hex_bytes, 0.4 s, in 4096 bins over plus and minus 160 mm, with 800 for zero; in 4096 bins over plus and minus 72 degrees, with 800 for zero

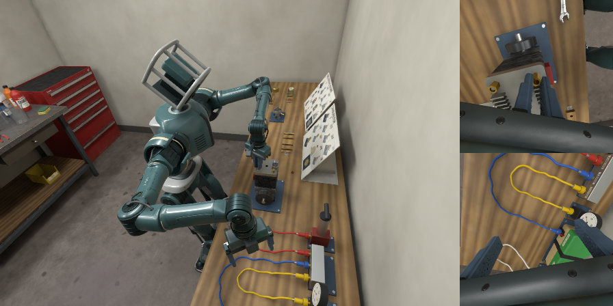R 4 683 355, 11 99 -4, 94 -9 32, 110. L 62 754 815, -1 100 -1, -73 0 68, 12. Base. Camera 992, -6 63 77, 100 9 0

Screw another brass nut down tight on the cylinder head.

8008008008008008000008027FF83C800800800FFF800800800
